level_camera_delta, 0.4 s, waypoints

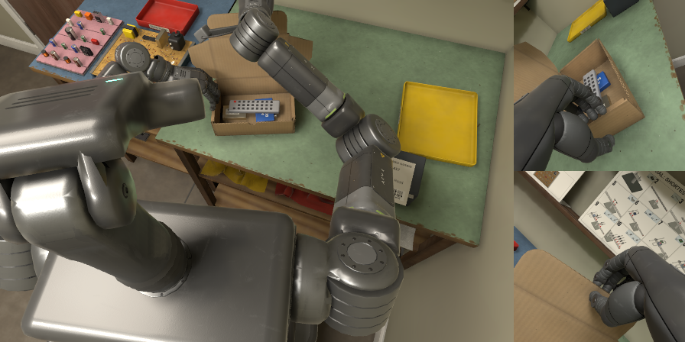R -56 574 682, 0 87 50, -1 -50 87, 0, tips 18 44 120, 22 57 123, 4 58 122, -12 56 122, -27 58 109. L -202 755 562, 13 99 0, -99 13 0, 30, tips 15 -24 124, 21 -69 125, 4 -70 125, -12 -70 122, -28 -72 110. Base. Camera 1621, -7 90 43, 100 7 0

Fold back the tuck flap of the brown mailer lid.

R499506489518502501500t503524486i499490495m501490494r501490495l501498500 L498513499500499503502t500500500i499497500m500498500l500500500 B500500500
